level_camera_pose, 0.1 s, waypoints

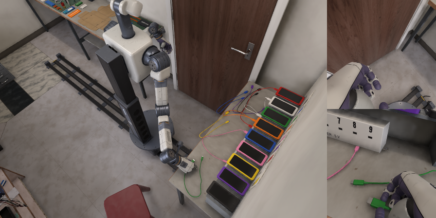R 49 1322 430, 29 89 34, 76 0 -65, 4, tips 18 33 106, 18 60 108, 7 44 68, -10 40 60, -21 39 55. L -97 1158 1269, -6 74 -67, -76 -46 -45, 14, tips 17 -26 106, 17 -67 108, 7 -43 74, -10 -40 66, -21 -39 60. Base. Camera 2104, -9 84 54, 99 10 0
R512830358529589534576500435004t500500500i500500500m500500500r500500500l500500500 L476790567494574433424454455014t500500500i500500500m500500500r500500500l500500500 B500500500

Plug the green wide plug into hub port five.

R512824358529589534576500435002t500500499i501496498m500501497r500501497l500502498 L476789567494574433424453455015t500501501l501500499 B500501500
